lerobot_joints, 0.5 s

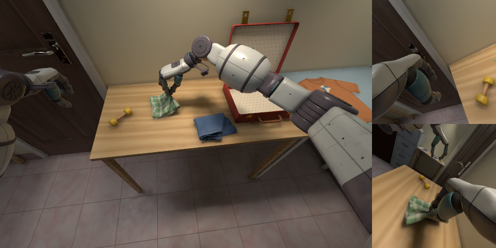R joints 87 30 -63 83 99 -62 -50, 774 18 95, 0 21 -98, 5 98 21, 0, tips 18 47 154, 29 60 154, 3 60 154. L joints 41 47 -1 124 30 -84 34, 686 405 185, 20 4 -98, -96 -18 -20, 41, tips 22 -27 153, 29 -88 155, 6 -88 155. Torso joints 435. Base. Head -6 54. Camera 210 -8 599, 59 -6 -81, -10 -99 0
{"right_j1.pos": 87.4, "right_j2.pos": 30.5, "right_j3.pos": -62.8, "right_j4.pos": 82.6, "right_j5.pos": 99.0, "right_j6.pos": -61.8, "right_j7.pos": -50.3, "right_grip.pos": 0, "right_thumb_x.pos": 18.4, "right_thumb_y.pos": 47.5, "right_thumb_z.pos": 153.8, "right_index_x.pos": 29.5, "right_index_y.pos": 59.8, "right_index_z.pos": 154.0, "right_middle_x.pos": 3.4, "right_middle_y.pos": 60.1, "right_middle_z.pos": 154.0, "left_j1.pos": 41.3, "left_j2.pos": 47.4, "left_j3.pos": -1.4, "left_j4.pos": 124.1, "left_j5.pos": 29.8, "left_j6.pos": -83.8, "left_j7.pos": 33.6, "left_grip.pos": 34, "left_thumb_x.pos": 21.6, "left_thumb_y.pos": -27.2, "left_thumb_z.pos": 153.4, "left_index_x.pos": 29.5, "left_index_y.pos": -88.3, "left_index_z.pos": 154.9, "left_middle_x.pos": 5.6, "left_middle_y.pos": -88.1, "left_middle_z.pos": 155.0, "t1.pos": 435.0, "forward.pos": 0.0, "left.pos": 0.0, "turn_left.pos": 0.0, "pan.pos": -6.0, "tilt.pos": 54.0}

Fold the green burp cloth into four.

{"right_j1.pos": 88.0, "right_j2.pos": 30.8, "right_j3.pos": -62.7, "right_j4.pos": 83.3, "right_j5.pos": 98.8, "right_j6.pos": -62.2, "right_j7.pos": -49.2, "right_grip.pos": 0, "right_thumb_x.pos": 25.6, "right_thumb_y.pos": 85.5, "right_thumb_z.pos": 136.1, "right_index_x.pos": 28.4, "right_index_y.pos": 37.2, "right_index_z.pos": 142.8, "right_middle_x.pos": 6.5, "right_middle_y.pos": 49.5, "right_middle_z.pos": 147.9, "left_j1.pos": 41.2, "left_j2.pos": 47.5, "left_j3.pos": -1.4, "left_j4.pos": 124.2, "left_j5.pos": 29.8, "left_j6.pos": -83.8, "left_j7.pos": 33.6, "left_grip.pos": 34, "left_thumb_x.pos": 21.6, "left_thumb_y.pos": -27.3, "left_thumb_z.pos": 153.4, "left_index_x.pos": 29.8, "left_index_y.pos": -88.8, "left_index_z.pos": 154.7, "left_middle_x.pos": 5.5, "left_middle_y.pos": -88.2, "left_middle_z.pos": 154.9, "t1.pos": 435.0, "forward.pos": 0.0, "left.pos": 0.1, "turn_left.pos": 0.0, "pan.pos": -6.0, "tilt.pos": 54.0}
